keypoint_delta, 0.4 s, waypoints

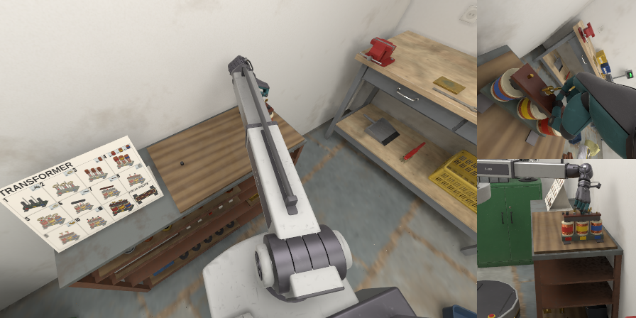R 110 687 837, 13 96 -26, 84 3 55, 0, tips 16 35 103, 20 59 103, 7 32 70, -8 29 64, -17 31 56. Base. Camera 837, 0 82 57, 100 0 0

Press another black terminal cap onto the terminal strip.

R500501500t502513494i502486492m500500499r500500499l501500501 B500500500
